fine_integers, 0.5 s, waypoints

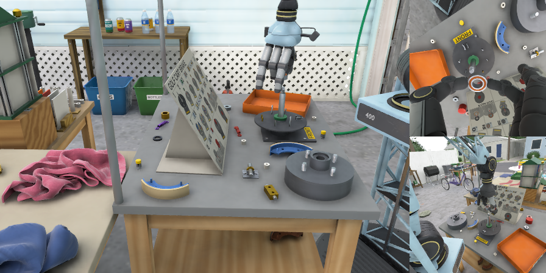R 392 -237 208, 1 0 -100, 83 56 1, 35, tips 0 -31 158, 30 94 176, 0 27 160, -30 95 176. Base. Camera 1054 708 555, -35 -83 -44, -92 39 -1
39203,-23735,20850,14791,27674,104,3485,0,-3070,15764,3034,9439,17596,0,2745,15979,-3034,9452,17598,0,0,0

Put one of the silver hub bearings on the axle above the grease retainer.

37547,-24326,18969,17464,26081,7,1993,0,-2509,15562,3034,9491,17590,0,1886,15673,-3034,9412,17616,-1,0,0
